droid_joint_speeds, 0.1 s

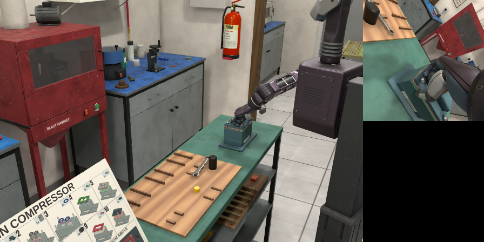R joints 74 50 -101 121 32 -57 52, 461 -112 111, 9 -16 -98, 83 56 -1, 9, tips 14 24 90, 15 55 92, 5 36 61, -9 34 54, -18 33 47. Torso joints 780. Base. Camera -451 1106 775, 67 -63 -39, -68 -73 0

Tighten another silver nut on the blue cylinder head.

[0.15, 0.07, 0.02, 0.07, 0.23, 0.06, -0.22, 0.89, 0.000, 0.000, 0.000, 0.000, 0.000, 0.000, 0.000, 0.000, 0.000, 0.000, 0.000, 0.000, -0.002, 0.000, 0.009, 0.000, 0.000, 0.000, 0.00]
